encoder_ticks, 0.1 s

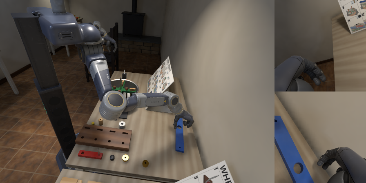R joints 96 66 -97 77 50 -43 16, 419 -604 69, -6 -12 -99, 90 -43 0, 64, tips 15 8 124, 24 86 125, 6 86 125, -10 40 66, -21 39 60. L joints 76 81 -84 111 75 -63 15, 471 270 244, 0 0 -100, -94 34 0, 24, tips 15 -27 124, 23 -66 126, 7 -66 126, -10 -40 66, -21 -39 60. Torso joints 630. Base. Camera -172 -850 696, 54 61 -57, 78 -63 7
3140,2801,939,2919,2620,1556,2234,64,15,8,124,24,86,125,6,86,125,-10,40,66,-21,39,60,2917,2971,1095,3306,2899,1334,2216,24,15,-27,124,23,-66,126,7,-66,126,-10,-40,66,-21,-39,60,630,0,0,2048

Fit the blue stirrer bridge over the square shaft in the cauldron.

3115,2775,970,2926,2539,1499,2375,64,15,8,124,24,87,125,6,87,125,-10,41,66,-21,39,60,2917,2971,1095,3306,2899,1334,2216,25,15,-27,124,23,-66,126,6,-67,126,-10,-40,66,-21,-39,59,631,0,0,2048
